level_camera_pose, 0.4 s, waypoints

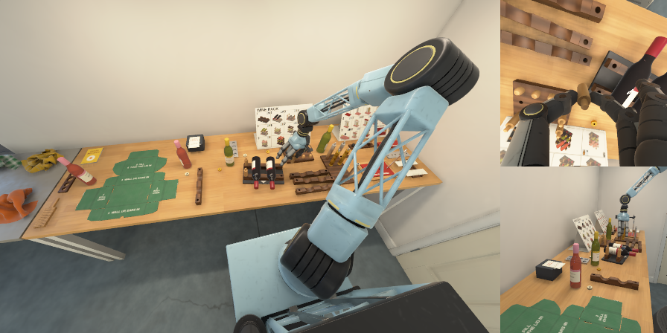R 270 766 693, -6 100 -2, -93 -6 -36, 17, tips 0 -21 175, 30 99 175, 0 19 177, -30 94 176. Base. Camera 921, 0 78 62, 100 0 0
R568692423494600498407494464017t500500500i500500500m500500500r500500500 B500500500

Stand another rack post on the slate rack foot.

R552690407493600498403493476002t500518492i500495502m500471487
